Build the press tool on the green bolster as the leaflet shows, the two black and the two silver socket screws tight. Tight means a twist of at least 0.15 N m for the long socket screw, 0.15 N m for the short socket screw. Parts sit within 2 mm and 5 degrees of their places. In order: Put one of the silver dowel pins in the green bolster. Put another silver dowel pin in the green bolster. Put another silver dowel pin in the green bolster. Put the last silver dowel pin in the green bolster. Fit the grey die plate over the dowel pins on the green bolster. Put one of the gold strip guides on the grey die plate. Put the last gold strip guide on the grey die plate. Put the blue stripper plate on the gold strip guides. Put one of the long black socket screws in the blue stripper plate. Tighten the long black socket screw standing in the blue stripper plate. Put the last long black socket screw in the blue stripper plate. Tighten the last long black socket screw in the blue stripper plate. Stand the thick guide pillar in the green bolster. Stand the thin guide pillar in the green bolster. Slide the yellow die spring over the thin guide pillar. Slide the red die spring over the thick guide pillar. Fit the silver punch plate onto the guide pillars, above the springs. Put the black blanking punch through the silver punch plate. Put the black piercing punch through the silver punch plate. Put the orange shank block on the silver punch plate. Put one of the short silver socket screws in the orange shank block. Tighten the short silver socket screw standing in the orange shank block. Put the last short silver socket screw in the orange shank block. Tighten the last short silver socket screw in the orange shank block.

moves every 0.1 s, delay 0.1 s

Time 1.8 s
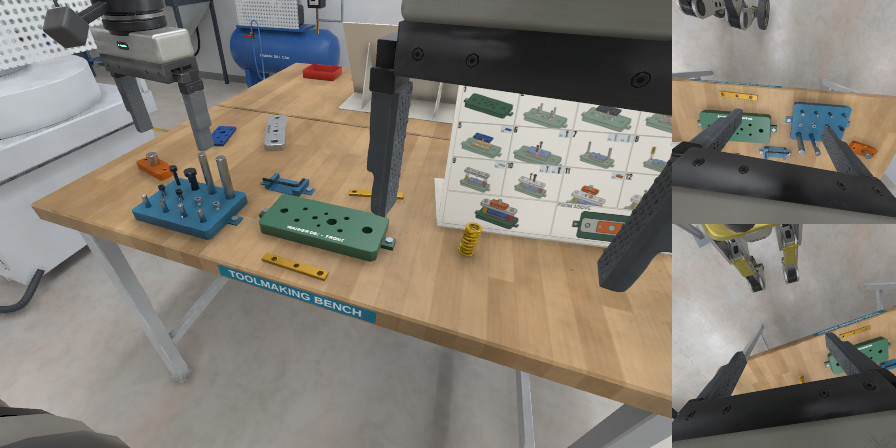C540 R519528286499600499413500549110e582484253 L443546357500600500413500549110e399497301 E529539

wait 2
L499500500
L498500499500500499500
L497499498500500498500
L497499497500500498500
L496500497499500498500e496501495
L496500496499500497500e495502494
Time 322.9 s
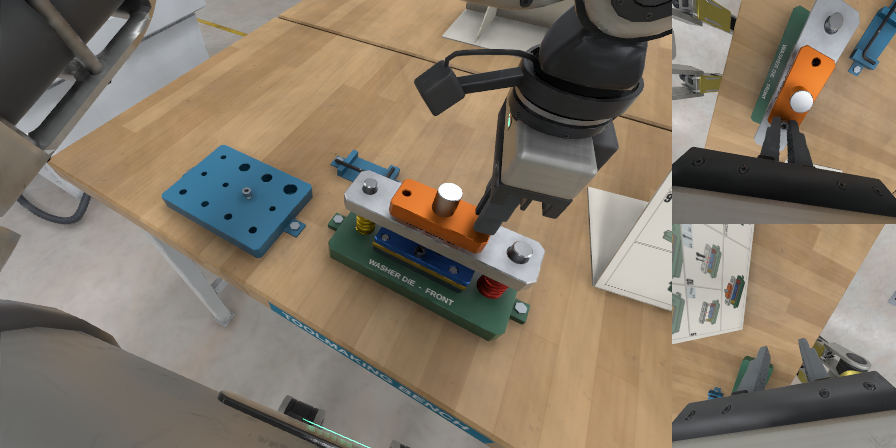C555 R589548264500600500508500400041e624514204 L536566302499600501543500590011e469509325 E520554

L501501500500555500500e500506501
L500501500500555500500
L500501500500555500500
L500501500500555500500
L500501500500556500500e500505501
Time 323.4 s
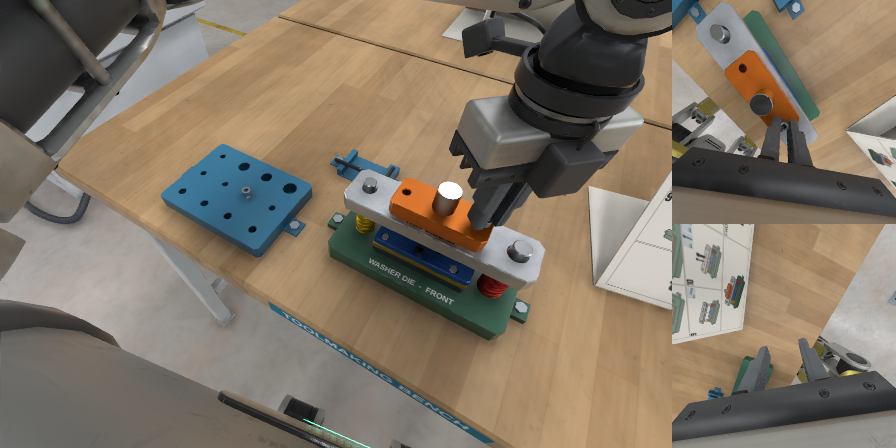C555 R589547264500600500508500400041e624514204 L536565302500600501600500498011e469514326 E520554

L500501500500556500500
L500501500500555500500
L500501500500555500500e501503500
L500501500500555500500
L500501500500555500500
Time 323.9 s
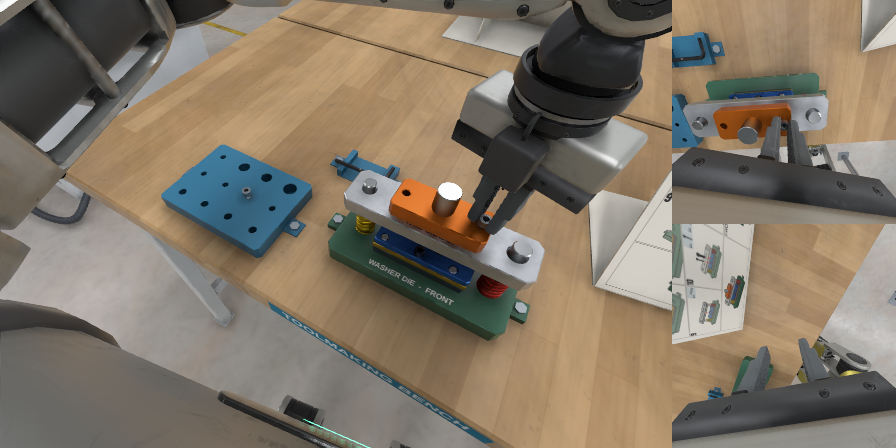C555 R589548264500600500508500400041e624514204 L536566302500600500558500418011e469516326 E520554

L500501500500550500500
L500501500500521500500
L500501500500489500510
L500501500500465500500e498494500
L500501500500452500500
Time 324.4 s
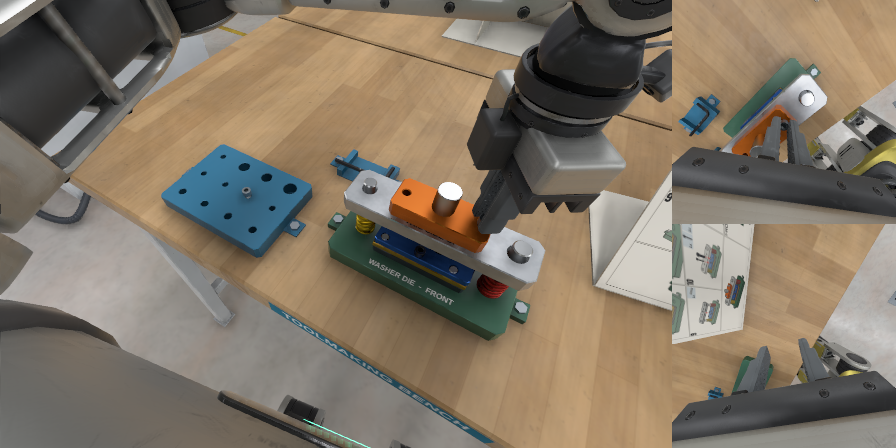C555 R589548264500600500508500400041e624514204 L536566301500600500508500400018e469518326 E520554

L500500500500447500500
L500499500500446500500
L500499500500446500500e500493499
L500500500500447500500
L500500500500447500500
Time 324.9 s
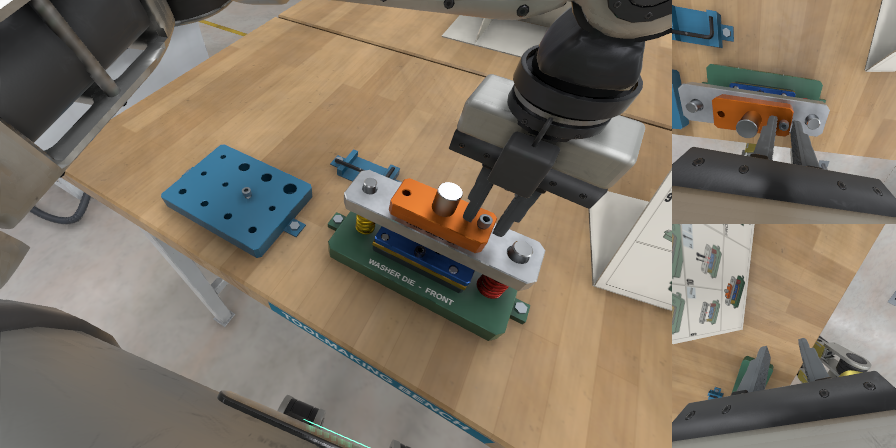C555 R589548264500600500508500400041e624514204 L536566301500600500586500449021e469515326 E520554

L500500500500446500500e500494499
L500500500500446500500
L500500500500447500500
L500500500500447500500e499492499
L500500500500447500500
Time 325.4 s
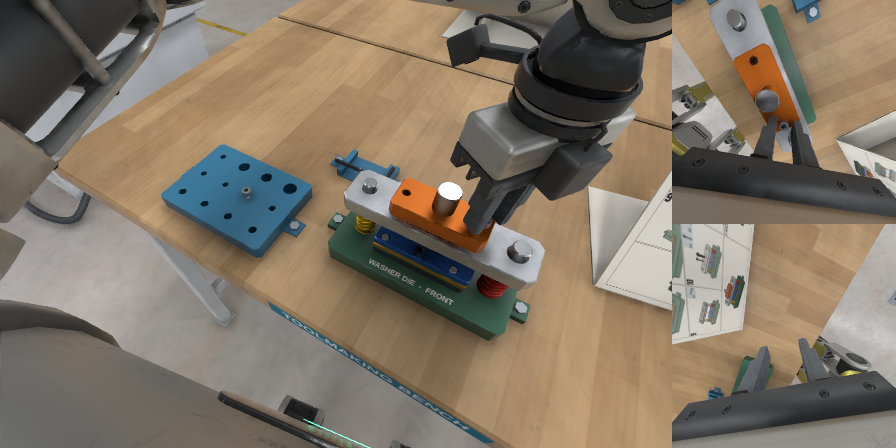C555 R589548264500600500508500400041e624514204 L536566302500600501589500546021e469512326 E520554

L500500500500447500500
L500500500500446500500e500492498
L500500500500446499500
L500500500500447499500
L500500500499447500500e499491498
